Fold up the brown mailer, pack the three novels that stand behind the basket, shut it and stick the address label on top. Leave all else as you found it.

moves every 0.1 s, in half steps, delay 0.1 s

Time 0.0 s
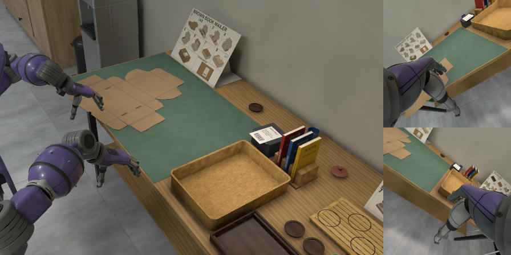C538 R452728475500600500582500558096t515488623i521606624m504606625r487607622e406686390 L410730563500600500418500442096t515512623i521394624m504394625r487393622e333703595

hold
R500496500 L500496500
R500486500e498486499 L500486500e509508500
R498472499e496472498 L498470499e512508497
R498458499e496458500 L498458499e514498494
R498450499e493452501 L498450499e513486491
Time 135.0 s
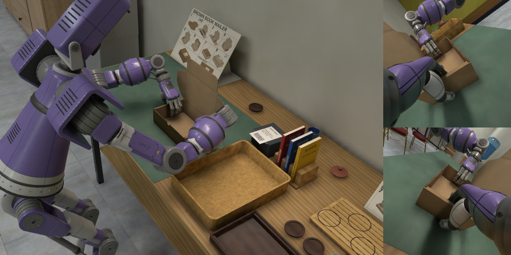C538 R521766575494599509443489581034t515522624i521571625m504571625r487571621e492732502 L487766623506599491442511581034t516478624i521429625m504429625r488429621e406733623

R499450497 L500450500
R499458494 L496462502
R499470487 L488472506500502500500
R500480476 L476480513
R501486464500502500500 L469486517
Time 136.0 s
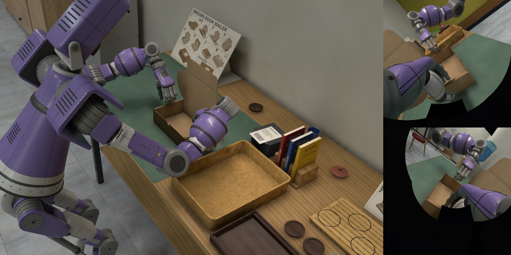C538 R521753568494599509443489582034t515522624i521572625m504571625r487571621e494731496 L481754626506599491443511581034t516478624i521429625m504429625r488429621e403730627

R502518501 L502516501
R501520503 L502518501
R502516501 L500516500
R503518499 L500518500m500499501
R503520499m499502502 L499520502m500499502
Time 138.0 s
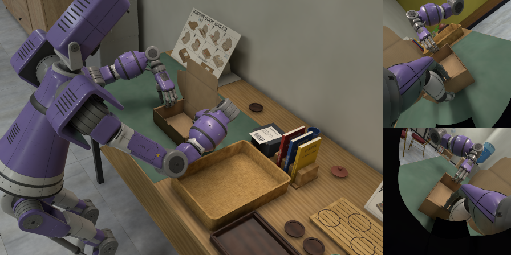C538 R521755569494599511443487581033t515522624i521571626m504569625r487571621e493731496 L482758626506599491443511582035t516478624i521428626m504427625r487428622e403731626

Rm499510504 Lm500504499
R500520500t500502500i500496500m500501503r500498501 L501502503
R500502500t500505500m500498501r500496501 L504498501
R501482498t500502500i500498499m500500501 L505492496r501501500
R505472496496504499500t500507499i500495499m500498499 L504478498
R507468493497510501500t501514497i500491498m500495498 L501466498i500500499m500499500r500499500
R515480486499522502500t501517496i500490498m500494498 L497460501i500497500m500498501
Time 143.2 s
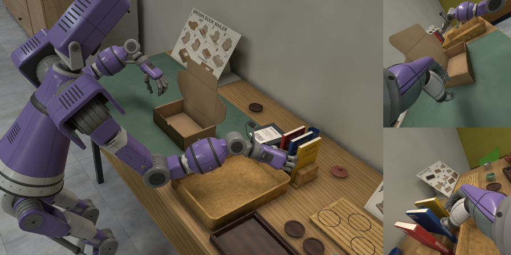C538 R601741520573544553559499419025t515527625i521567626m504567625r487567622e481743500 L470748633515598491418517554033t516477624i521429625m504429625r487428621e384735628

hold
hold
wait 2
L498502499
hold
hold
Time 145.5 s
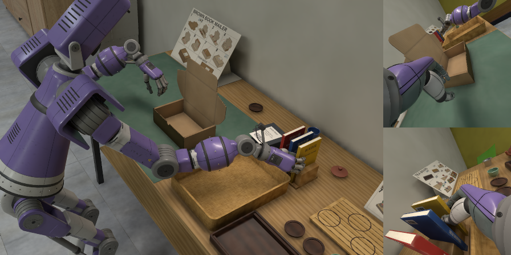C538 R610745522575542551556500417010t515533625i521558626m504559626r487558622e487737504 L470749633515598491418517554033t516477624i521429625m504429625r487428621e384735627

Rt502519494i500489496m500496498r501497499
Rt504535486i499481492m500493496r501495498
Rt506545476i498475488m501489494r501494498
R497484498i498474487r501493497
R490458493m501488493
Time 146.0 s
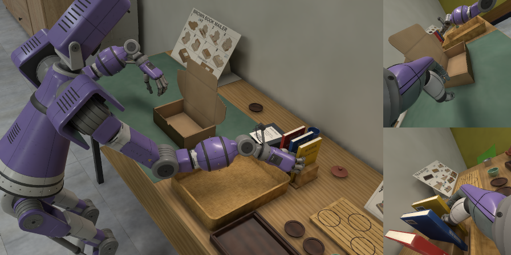C538 R610745522575542551556500417007t515536624i522557626m504558626r488557622e487737504 L470749633515598491418517554033t516477624i521429625m504429625r487428621e384735627

R480434486t505541477
R470420480
R461420475
R454426471502500501500
R452442474496506499500e487512486
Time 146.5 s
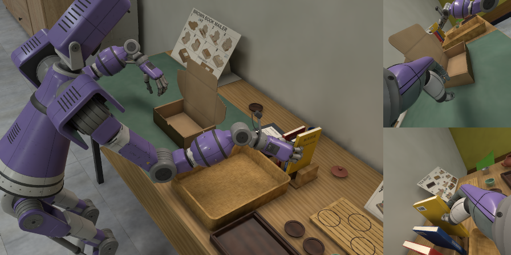C538 R603728517575542551556500417006t515536624i520557626m504557625r488556621e485739501 L470749633515598491418517554033t516477624i521429625m504429625r487428621e384735627

R451456483488518496500i499473487m501489495r500496499e482514505
R448464491479528495500e479514512
R443468497477530494500e484514506
R438464501474528492500e483512503
R435468509470524494500e483514503
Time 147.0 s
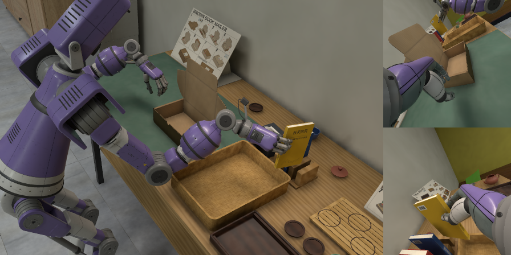C538 R589717513584545530540486409006t516536624i521558626m505557625r487555621e481742501 L470749633515598491418517554033t516477624i521429625m504429625r487428621e384735627

R436470519466514496500e486510495
R441476529462504498500e487510491
R443480536460496502500e485510490
R447486541461490504500e487512491
R446490546462484505500e486512488
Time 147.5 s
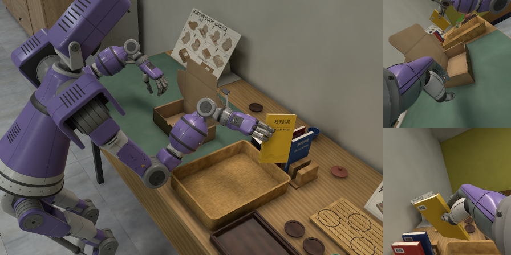C538 R574711519586550509534458416006t516536624i521558626m505557625r487555621e477745500 L470749633515598491418517554033t516477624i521429625m504429625r487428621e384735627

R444492549464482507500e486512488
R438492552467480506500t503540477i499472486r501495498e485510490
R430496556467478506500e481512492
R422498560469476506500e477514494
R412502563471474504500e475514497
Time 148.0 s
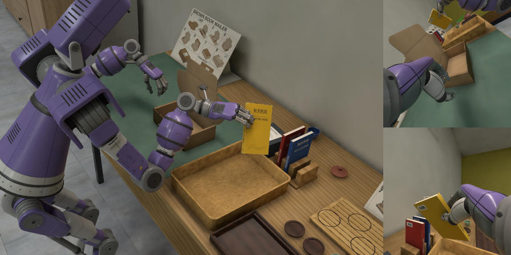C538 R557710532582557507550437440006t517536624i520558626m505557625r488555621e473748498 L470748633515598491418517554033t516477624i521429625m504429625r487428621e384735627

R408504566473474503500e474514499
R406506569474474502500e482510497
R412508571474474502500e490506500
R415514573472472502500t502540478i499471485e488506506
R422516575470472501500e487504515
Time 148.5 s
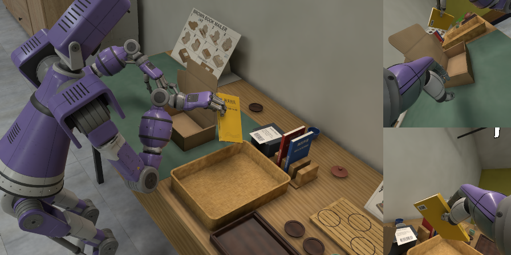C538 R534711549578561511562427470006t517537624i520558626m505557625r488555621e468751497 L470749633515599491418517554033t516477624i521429625m504429625r487428621e384735627

R433518573470474501500e493500517
R442520574470476501500e516490516
R450522572467478502500e522486520
R456524574467478502500e513490531
R456524577467478502500e502492540
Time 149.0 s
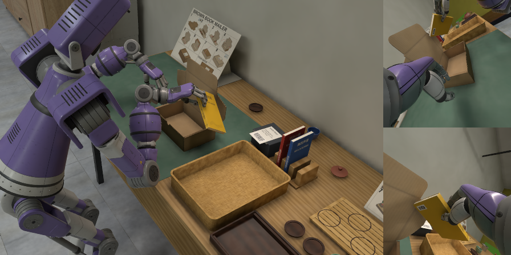C538 R518717568575565510565424505006t517536624i521558626m505557625r488555621e469750501 L470749633515599491418517554033t516477624i521429625m504429625r487428621e384735627

R457528580466478503500e497492547
R459528584464480502500e494490551
R461532588464480502500e491488555
R460532589466482500500t501540478e489484558
R460536594464482502500e487482564
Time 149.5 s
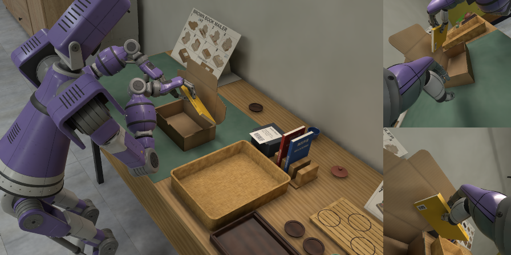C538 R508724589573569502563432539006t517536624i521558626m505557625r488555621e468748514 L470749633515599491418517554033t516477624i521429625m504429625r487428621e384735627

R459538598466482503500e497470568
R468528578474486502500e510468553
R485512539e511478527
hold
hold
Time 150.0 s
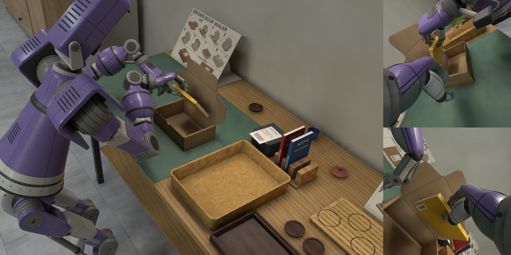C538 R501731607572569494559444558006t516536624i521558626m505557625r488555621e468742528 L470749633515599491418517554033t516477624i521429625m504429625r487428621e384735627

L500500500
hold
R500504500
R497526501500496507500t500539479e514498490
R496548499501494513500e516502480
R498558499503496509500e507510476
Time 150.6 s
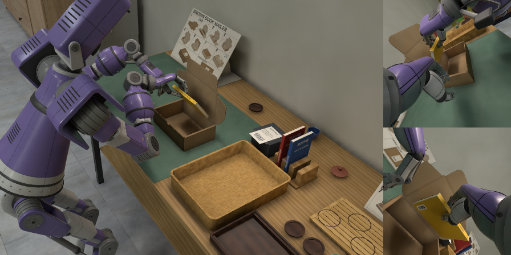C538 R500733607571570495559444559006t516536624i521558626m505557625r488555621e469742527 L470749633515598491418517554033t516477624i521429625m504429625r487428621e384735627

R498558499505496503500e494516474
R496550499506498499500e493518475
R495544497506498495500e493516478
R495542497508500491500e492514480
R495538497509500487500
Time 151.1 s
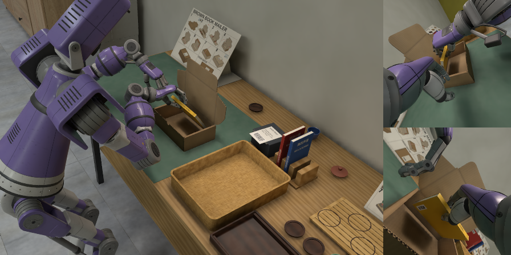C538 R499747606569573500559444558006t516536624i521558626m505557625r488555621e469745520 L470749633515598491418517554033t516477624i521429625m504429625r487428621e384735627

R493538495510500485500
R493538495509500484500
R495524497505500489500
hold
hold
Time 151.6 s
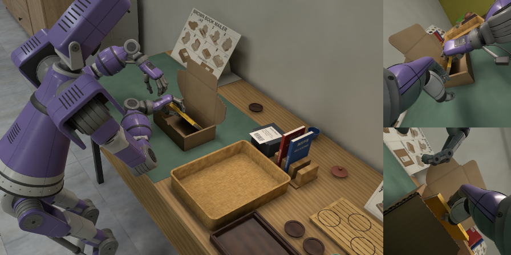C538 R498756606577564505552433553006t516536624i521558626m505557625r488555621e466748516 L470749633515598491418517554033t516477624i521429625m504429625r487428621e384735627

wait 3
R500498500
hold
Rt499539479r501494497
R500498500
hold
R499500497501500506500t498521491i499485494m499494497r500497499
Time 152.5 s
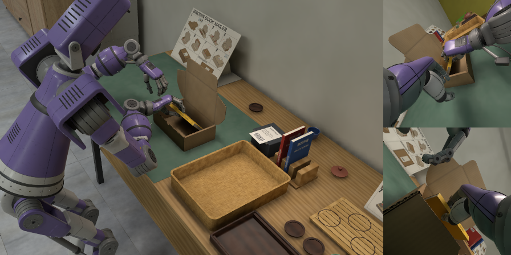C538 R499756606577564505552433553006t516536624i521558626m505557625r488555621e466748516 L470749633515598491418517554033t516477624i521429625m504429625r487428621e384735627

R496504495502500518500t501500500i500500501m500499500r499500500
R493508493502498528500t500499500i500501500m500501500r500501500
R493508493502496533500t500499500i500502500m501502500r500502500
R496510492500496532500t500500499i500502499m501503500r500503500
R499510494502498528500t500499499i500503499m500503500r500504500
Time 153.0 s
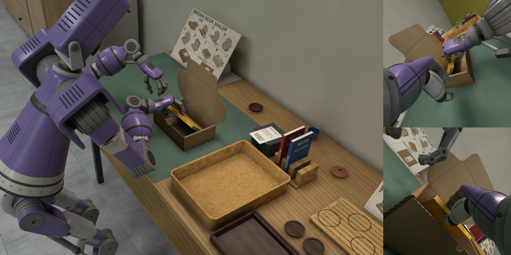C538 R497758604565576507562442553011t516533625i521560627m505558625r488556621e465749514 L470748633515598491418517554033t516477624i521429625m504429625r487428621e384735627

R501512496501498527500t499494499i500508499m500508500r500509500e505500493
R501512496502498526500t499487499i500513499m499513500r500514500e508498496
R502510497502498526500t499481499i500515500m499516500
R501512498502498526500t499477499i500516500m499518500r500513501
R501512498501498523500t499478498i500513500m499514500r500514500
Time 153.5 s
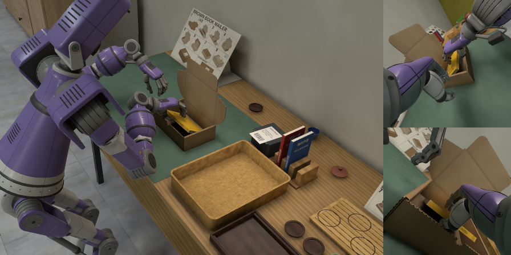C538 R496761603544589510573458554037t515520624i521573625m505572625r488570621e466749513 L470749633515598491418517554033t516477624i521429625m504429625r487428621e384735627

R502514497501498520500t499484498r500513500
R502514497500498517500t500491499m500503500
R501516498500498517500t501498500
R501516498501498516500t500502501
R501518498501498513500t500504501
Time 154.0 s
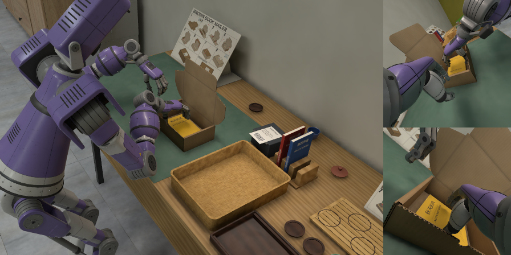C538 R496765603527596511578471555073t515498622i521585625m504585625r488586622e466749512 L470748633515598491418517554033t516477624i521429625m504429625r487428621e384735627

R501518498501498513500t500507501
R499520497499498512500t500507501
R499514497500500507500t500506500
R500506500501500503500t500505500
R500502500t500505500
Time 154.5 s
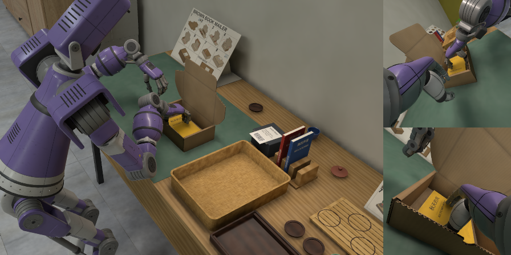C538 R496769602517598511580480556065t515505624i521585625m504585625r488586622e466750511 L470749633515598491418517554033t516477624i521429625m504429625r487428621e384735627

R500500500
Rt500503501
R500486500i500494500m500494500r500494500
R500460500t500501500i500488500m500489500r500489500
R503446499503502499500i500488500m500488500r500488500
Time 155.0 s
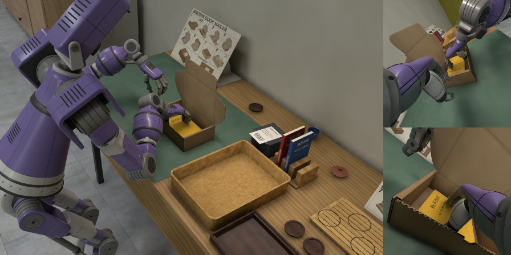C538 R496769602517598512580480556060t515509624i521584625m504584625r488585622e466750510 L470749633515598491418517554033t516477624i521429625m504429625r487428621e384735627

R506456495503504499500i500488500m500488500r500488500
R519470484507510500500t500507500i500499500m500499500r500495500e512496494
R533478470513518499500t501522497i500492498m500497498r500496500e527494472
R547478457517526500500t500505500i500496500m500496500r500497500e530494460
R553476449522530500500t500504500i500496500m500495500e518500456
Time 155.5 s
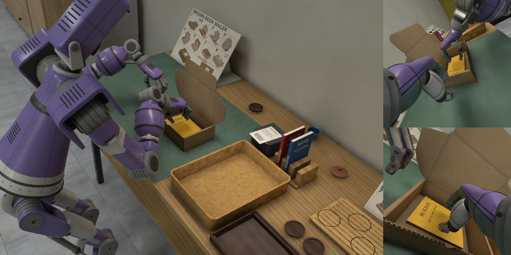C538 R499759599518597516584476549039t515517624i521571625m504572625r488570622e469748510 L470749633515598491418517554033t516477624i521429625m504429625r487428621e384735627

R554474447522530500500t499500502
R556474447523530499500e488514465
R558476448523530499500t500504500
R559480443523532502500t500508498i500496499m500497499
R559482443523530502500t502520494i500489497m500494498
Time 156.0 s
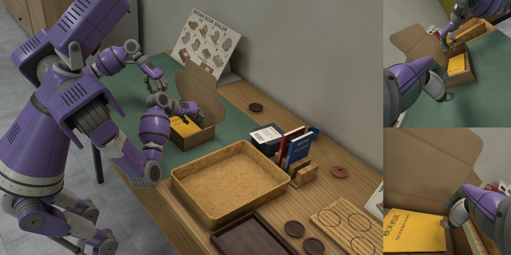C538 R514752586524592530593469520028t515524625i521567625m504567625r488568622e470750500 L470749633515598491418517554033t516477624i521429625m504429625r487428621e384735627

R560484442523530502500t500503500i501500500m499500500
R564486442523532502500t500507499i500498500m500499500e499502470
R569490439522532500500t499490503i500507502m500503501
R575490438523530499500m500502501
R577492439524530497500
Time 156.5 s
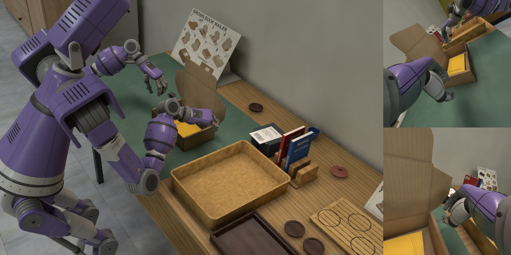C538 R530748572532586540595470488014t516534623i521563624m504565624r488568622e469751492 L470748633515598491418517554033t516477624i521429625m504429625r487428621e384735627

R578492440525530495500
R580492441525528495500e505498482
R583492440525528495500e509496484
R585492440528528495500e510494492
R585492440528528495500e508494498
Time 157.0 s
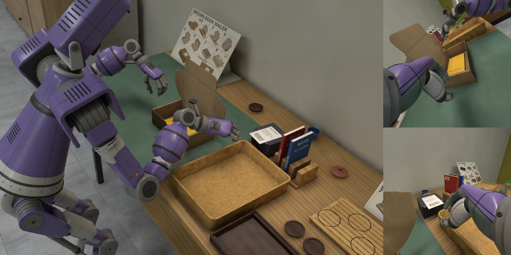C538 R551745556546575548587474458025t515527624i521567625m504567625r488568622e469751487 L470749633515598491418517554033t516477624i521429625m504429625r487428621e384735627

R585494440528528495500e510494502
R583492440526526494500e514494507
R584492439528526495500e518492510
R584492439528526495500e520488514
R585494440529526493500e525484517
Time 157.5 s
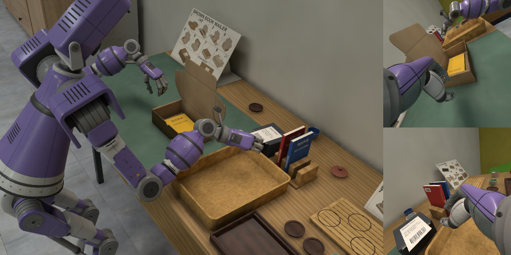C538 R571743542559561552575483436025t515527624i521567625m504567625r488568622e473749488 L470749633515598491418517554033t516477624i521429625m504429625r487428621e384735627

R588494439529526493500e529482518
R587494438529524493500e534478521
R567494452523520494500e529480518
R533496477e515488510
R509498494
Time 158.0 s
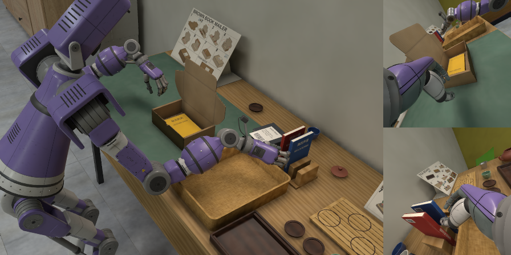C538 R595741526574543552557500418025t515527624i521567625m504567625r488568622e480744492 L470748633515598491418517554033t516477624i521429625m504429625r487428621e384735627

hold
hold
R512506508
R521512515
R526514518
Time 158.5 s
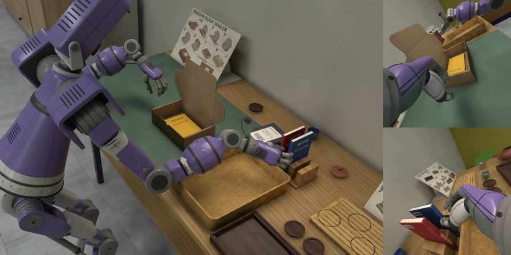C538 R597741525575542551556500417025t515527624i521567625m504567625r488568622e481743493 L470748633515598491418517554033t516477624i521429625m504429625r487428621e384735627

R525514517
R525514517
R523514516
R514506512
hold
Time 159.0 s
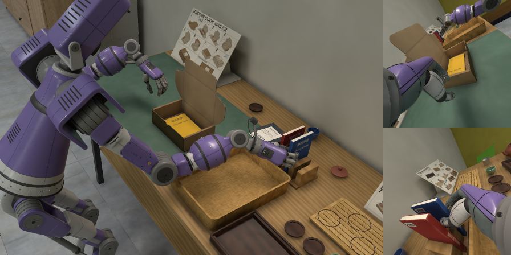C538 R604745530575542551556500417025t515527624i521567625m504567625r488568622e486739499 L470748633515598491418517554033t516477624i521429625m504429625r487428621e384735627

R500500500
hold
Rt500503500i500498500m500497500r500497500
Rt500506500i500496500m500495500r500495500
Ri500495500m500495500r500495500
Rt500504500i500495500m500495500r500495500
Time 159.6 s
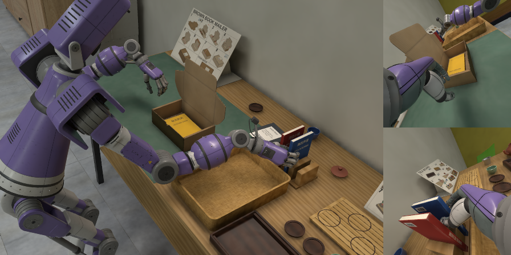C538 R605745530575543551556500417022t515528624i521566625m504565625r488566622e486739499 L470749633515598491418517554033t516477624i521429625m504429625r487428621e384735627

Rt500504500i500495500m500495500r500495500
Rt500504500i500495500m500495500r500495500
Rt500499500i500495500m500497500r500495500
Rt500502500i500499500r500494500
Rt502518494i500492497m500495498r500497499
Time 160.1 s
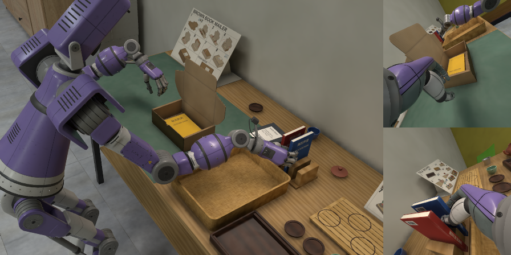C538 R604745530575543551556500417011t515533625i521558626m504558626r487558622e486739499 L470748633515598491418517554033t516477624i521429625m504429625r487428621e384735627

Rt504534485i499485493m501492496r501495498
R498496499t506543476i499478489m501488494r501493497
R493474495t505541477m501488493r501493497
R485448490i499477489m501487493
R476428486
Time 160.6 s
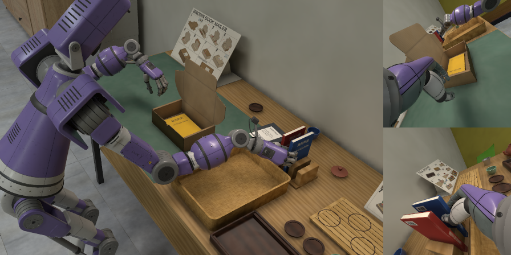C538 R604744530575543551556500417006t515536624i519557625m504557625r487557622e486739499 L470749633515598491418517554033t516477624i521429625m504429625r487428621e384735627

R468422480e498504474
R459422474e497504469
R454430471500502500500e493506471
R453446477491508499500
R454466485481516496500
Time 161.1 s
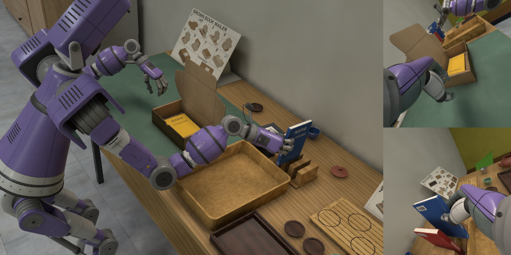C538 R596726525575543550556500417006t517536624i523557625m505557625r488556621e485740493 L470748633515598491418517554033t516477624i521429625m504429625r487428621e384735627

R449472494475522495500
R442472499470522494500
R435472506466518496500
R435474513465512498500
R438478523463504501500
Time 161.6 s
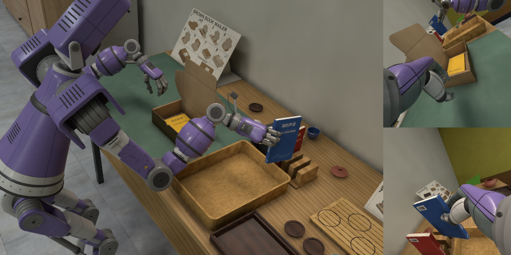C538 R581717521583549527542479412006t517536624i523557625m505557625r488555621e481743494 L470749633515598491418517554033t516477624i521429625m504429625r487428621e384735627

R442482531462496503500e496504492
R444486535463488504500e497504486
R442488538464484502500e495504487
R439490543466482503500e492506490
R431490547468480504500e493506493
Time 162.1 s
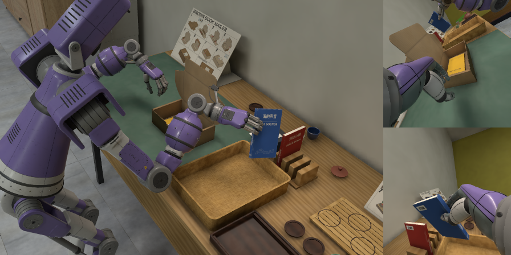C538 R566713528581557514546453425006t517536624i523557625m505557625r488555621e479745493 L470749633515598491418517554033t516477624i521429625m504429625r487428621e384735627

R421492550469476506500e491508496
R413494552473476503500e486510500
R408496556476476500500e482512505
R403500559476474500500e482512509
R407504560476474500500t502540478i497476488m499488495e482510512
